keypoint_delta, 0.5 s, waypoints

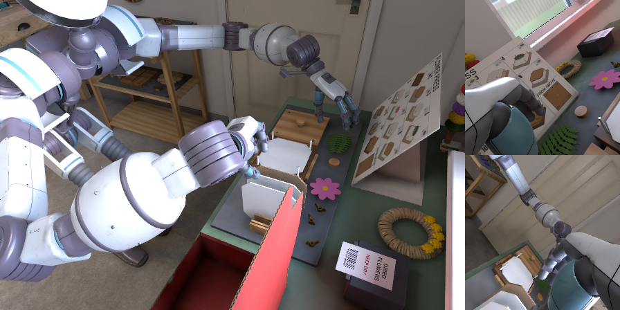R 17 504 536, 34 91 23, 16 -30 94, 46, tips 21 25 153, 30 91 155, 6 92 154. L 289 644 848, 17 97 -20, -61 26 75, 90, tips 21 -3 154, 30 -113 155, 6 -113 155. Base. Camera 740, -5 67 74, 100 7 0

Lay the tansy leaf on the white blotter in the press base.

R523535451489503515515486510t500500500i500500500m500500500 L500500500497501503503499497t500500500i500500500m500500500 B500500500
